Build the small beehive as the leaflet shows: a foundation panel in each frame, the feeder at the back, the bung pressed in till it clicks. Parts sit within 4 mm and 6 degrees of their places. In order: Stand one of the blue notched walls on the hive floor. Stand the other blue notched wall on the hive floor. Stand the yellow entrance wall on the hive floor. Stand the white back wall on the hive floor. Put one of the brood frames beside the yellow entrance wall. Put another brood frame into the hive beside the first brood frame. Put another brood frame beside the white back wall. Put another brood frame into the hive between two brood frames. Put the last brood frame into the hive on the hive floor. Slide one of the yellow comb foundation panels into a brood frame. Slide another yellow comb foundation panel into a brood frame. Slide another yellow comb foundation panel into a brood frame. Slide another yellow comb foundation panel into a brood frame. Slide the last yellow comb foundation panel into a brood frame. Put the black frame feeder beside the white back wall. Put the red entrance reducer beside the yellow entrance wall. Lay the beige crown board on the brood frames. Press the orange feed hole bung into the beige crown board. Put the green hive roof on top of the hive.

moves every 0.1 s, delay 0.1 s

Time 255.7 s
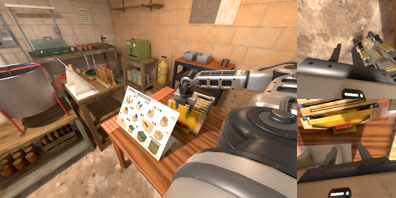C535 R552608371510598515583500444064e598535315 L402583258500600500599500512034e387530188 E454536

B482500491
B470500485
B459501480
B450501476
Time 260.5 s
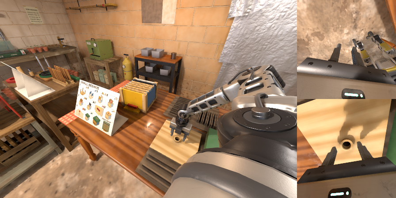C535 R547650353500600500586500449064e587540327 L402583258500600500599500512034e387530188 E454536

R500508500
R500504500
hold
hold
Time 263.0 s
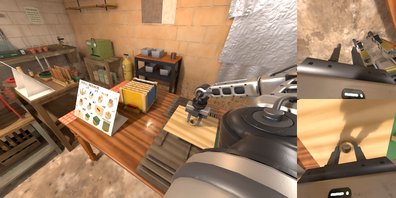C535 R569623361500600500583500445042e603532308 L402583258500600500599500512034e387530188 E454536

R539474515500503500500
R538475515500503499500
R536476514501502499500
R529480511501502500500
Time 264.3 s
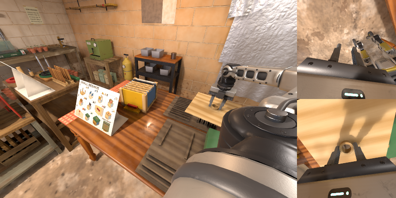C535 R598604372500600500580500440042e606531302 L402583258500600500599500512034e387530188 E454536

B515500506
B526500510
B536500513
B544501516
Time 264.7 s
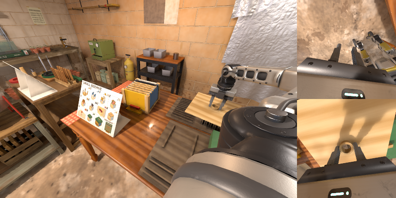C535 R598604372500600500580500440042e605531303 L402583258500600500599500512034e387530188 E454536

B552501519
B558501521
R499500501 B562501522
R499500501 B565502524
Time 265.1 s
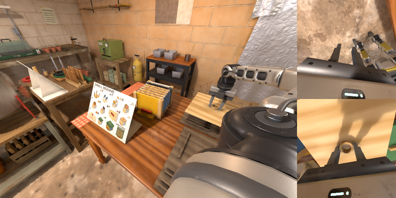C535 R598604372500600500580500440042e605531303 L402583258500600500599500512034e387530188 E454536

B566502525
B566501524
B564501523
R501499500 B559501522
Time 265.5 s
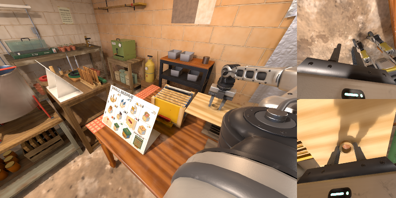C535 R598604372500600500580500440042e606531303 L403583258500600500599500512034e387530188 E454536

L500500499 B553501520
B546501517
R501499499 B538501514
B529500511
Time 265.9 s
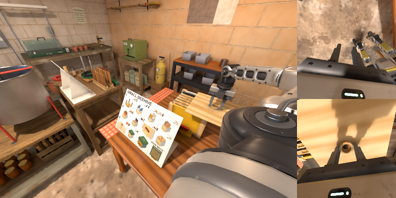C535 R598604372500600500580500440042e606531303 L403583258500600500599500512034e387530188 E454536

B519500507
B509500503
hold
hold
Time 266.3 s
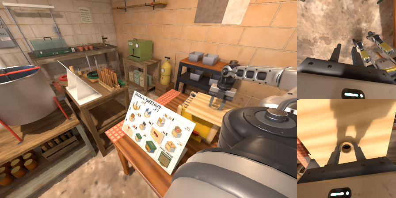C535 R598604372500600499580500440042e606531302 L403583258500600500599500512034e387530187 E454536

hold
hold
R506501502
R514502505500501500500
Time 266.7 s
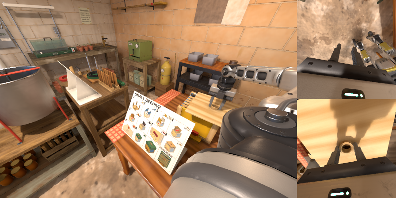C535 R598604372500600500580500440042e606531303 L402583258500600500599500512034e387530188 E454536

R524505510500502500500
R531508513500502500500
R530507512501502499500
R524505509
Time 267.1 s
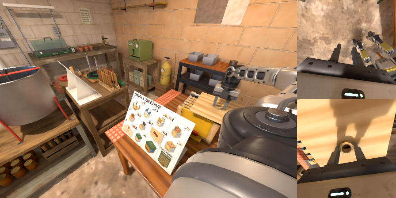C535 R608606376499600499579500438042e603532307 L402583258500600500599500512034e387530188 E454536

R514504505
R506504503500501500500
R502503501
hold
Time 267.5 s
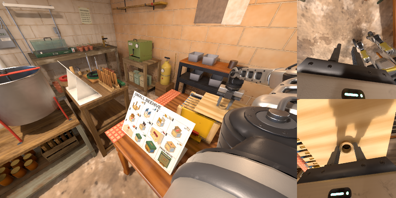C535 R614609379500600500578500437042e601534311 L402583258500600500599500512034e387530188 E454536

hold
R500499500
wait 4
R500499499
hold
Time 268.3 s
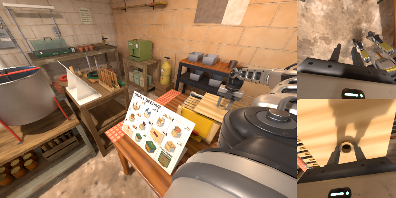C535 R615609379500600500578500437042e601534311 L402583258500600500599500512034e387530188 E454536

hold
R500500499
hold
hold
R489499509
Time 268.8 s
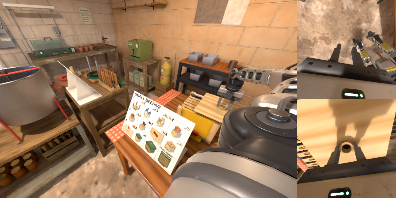C535 R615609378500600500578500437042e601534310 L402583258500600500599500512034e387530188 E454536

R477500519
R468502527
R465502529
R469502525
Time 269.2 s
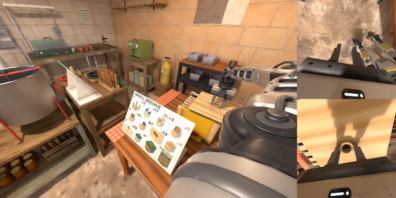C535 R606610385500600500577500437042e597535317 L402583258500600500599500512034e387530188 E454536

R477503518
R486505512
R492507506
R497508502
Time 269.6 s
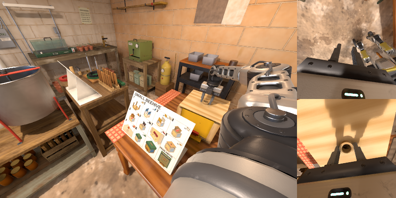C535 R596612394500600500577500437042e589537325 L402583258500600500599500512034e387530188 E454536

R499507501
R501504500
hold
hold
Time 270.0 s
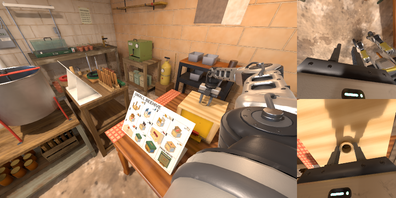C535 R595615395500600500577500437042e587538326 L402583258500600500599500512034e387530188 E454536

R500501500500500500513
hold
hold
hold
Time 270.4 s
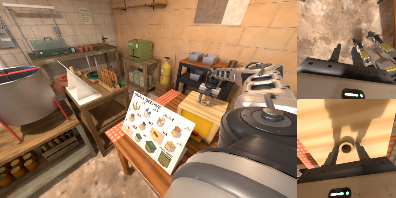C535 R595615395500600500577500437055e587538326 L402583258500600500599500512034e387530188 E454536

R500498500
R498488498
R495478494
R486481481500501500500
R477490471e526495472
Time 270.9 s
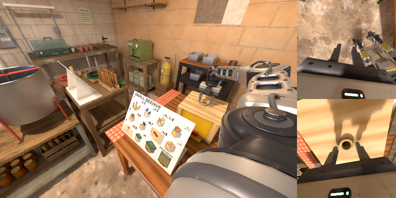C535 R594610394500600500577500437055e590537324 L402583258500600500599500512034e387530188 E454536

R476497471500501500500e522498475
R480500476
R486501483
R492500489
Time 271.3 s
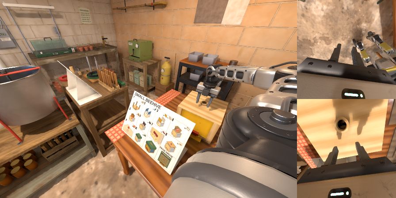C535 R584607382500600501577500436055e599535313 L402583258500600500599500512034e387530188 E454536

R496500495
hold
hold
hold
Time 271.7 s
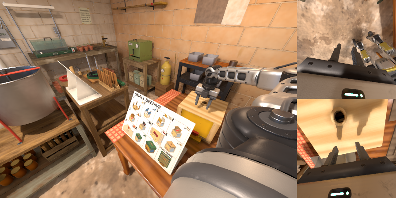C535 R582607379500600500577500436055e601534312 L402583258500600500599500512034e387530188 E454536

B498500499
R500500500500501500500 B493500497
B486500493
B479500490
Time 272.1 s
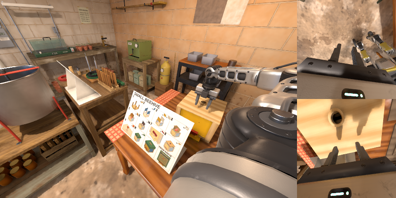C535 R583607379500600500576500435055e600534312 L403583258500600500599500512034e387530188 E454536

B472500486
B465501483
B459501480
B454501477
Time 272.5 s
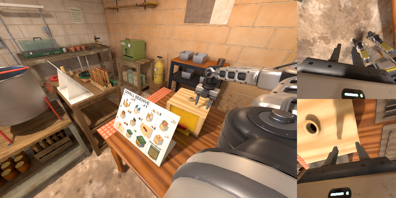C535 R583608379500600500576500435055e598534314 L403583258500600500599500512034e386530188 E454536

B449501474
B444501472
R501499499 B439502470
L501500500 B436502469
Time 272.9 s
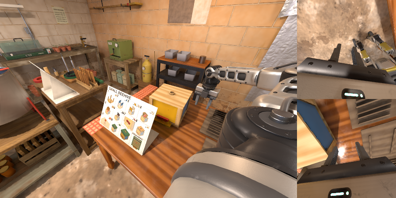C535 R583607379500600500576500435055e597534315 L403583258500600500599500512034e385530189 E454536

B434502467
B432502466
B430502465
B429502465
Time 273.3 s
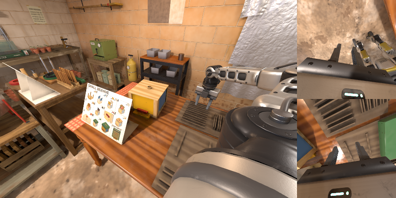C535 R583607379500600500576500435055e597534315 L403583259500600500599500512034e385530189 E454536

B429503465
B430503465
B431502466
B434502467
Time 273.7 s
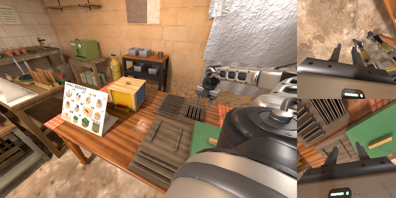C535 R583607379500600500576500435055e597534315 L403583259500600500599500512034e385530189 E454536

B437502469
R499500500 L499500500 B441502470
B445501472
B449501475
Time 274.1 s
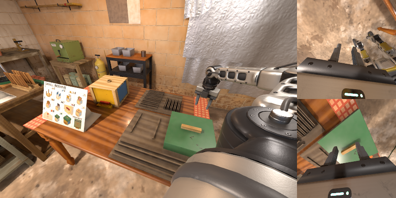C535 R582607379500600500576500435055e597534315 L403583259500600500599500512034e385530189 E454536

B454501478
B460501481
B467500483
R498500501 B474500486
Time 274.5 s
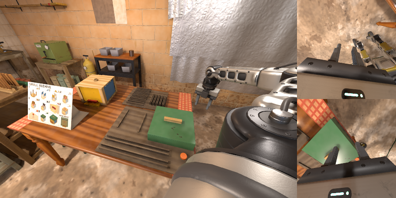C535 R582607379500600500576500435055e599534314 L402583259500600500599500512034e386530189 E454536

B480500490
B487500494
hold
R500501501
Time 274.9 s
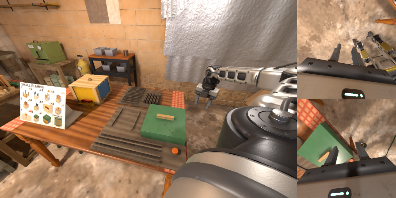C535 R582607379500600500576500435055e600534312 L402583259500600500599500512034e387530188 E454536

hold
L500500499
hold
hold
